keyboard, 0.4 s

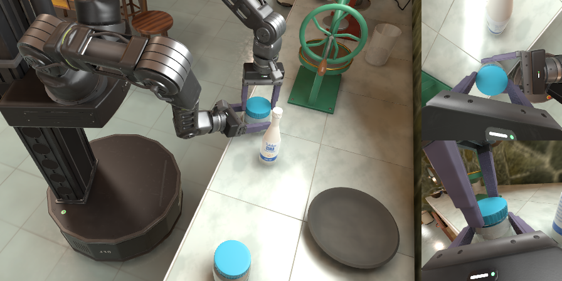R 162 776 796, 88 26 41, 43 0 -91, 85. L 154 724 793, 0 100 0, -100 0 -3, 79. Camera 815, 1 75 66, 100 -1 0

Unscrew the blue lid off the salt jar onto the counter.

R> x19 L> r1 q48 x19
